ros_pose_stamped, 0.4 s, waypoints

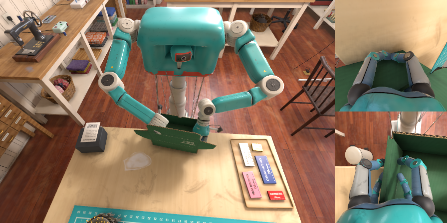R 401 -99 944, -47 -13 -88, 62 66 -42, 39, tips 0 -24 123, 26 0 123, 0 29 123, -24 0 123. L 486 123 922, 46 -7 -88, 71 63 32, 12, tips 0 7 120, 7 0 119, 0 -18 120, -19 0 120. Base. Camera 831 6 1683, -58 -6 -81, -8 100 -2
right_pose: {position: {x: 0.4014, y: -0.0995, z: 0.9439}, orientation: {x: -0.379, y: -0.891, z: 0.154, w: 0.196}}
right_gripper: {position: 0.0389}
right_thumb: {thumb_x: 0.0000, thumb_y: -0.0237, thumb_z: 0.1229}
right_index: {index_x: 0.0262, index_y: 0.0000, index_z: 0.1232}
right_middle: {middle_x: 0.0000, middle_y: 0.0286, middle_z: 0.1235}
right_ring: {ring_x: -0.0241, ring_y: 0.0000, ring_z: 0.1228}
left_pose: {position: {x: 0.4857, y: 0.1230, z: 0.9218}, orientation: {x: 0.425, y: 0.873, z: 0.071, w: 0.229}}
left_gripper: {position: 0.0118}
left_thumb: {thumb_x: 0.0000, thumb_y: 0.0067, thumb_z: 0.1202}
left_index: {index_x: 0.0067, index_y: 0.0000, index_z: 0.1195}
left_middle: {middle_x: 0.0000, middle_y: -0.0185, middle_z: 0.1197}
left_ring: {ring_x: -0.0192, ring_y: 0.0000, ring_z: 0.1203}
base: {forward: 0.0000, left: 0.0000, turn_left: 0.000}

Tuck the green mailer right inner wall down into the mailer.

right_pose: {position: {x: 0.4003, y: -0.1010, z: 0.9407}, orientation: {x: -0.389, y: -0.885, z: 0.156, w: 0.202}}
right_gripper: {position: 0.0328}
right_thumb: {thumb_x: 0.0000, thumb_y: -0.0192, thumb_z: 0.1231}
right_index: {index_x: 0.0261, index_y: 0.0000, index_z: 0.1224}
right_middle: {middle_x: 0.0000, middle_y: 0.0272, middle_z: 0.1236}
right_ring: {ring_x: -0.0200, ring_y: 0.0000, ring_z: 0.1231}
left_pose: {position: {x: 0.4862, y: 0.1278, z: 0.9134}, orientation: {x: 0.416, y: 0.878, z: 0.083, w: 0.223}}
left_gripper: {position: 0.0002}
left_thumb: {thumb_x: 0.0000, thumb_y: -0.0020, thumb_z: 0.1149}
left_index: {index_x: -0.0060, index_y: 0.0000, index_z: 0.1118}
left_middle: {middle_x: 0.0000, middle_y: -0.0080, middle_z: 0.1153}
left_ring: {ring_x: -0.0059, ring_y: 0.0010, ring_z: 0.1145}
base: {forward: 0.0001, left: -0.0001, turn_left: 0.001}
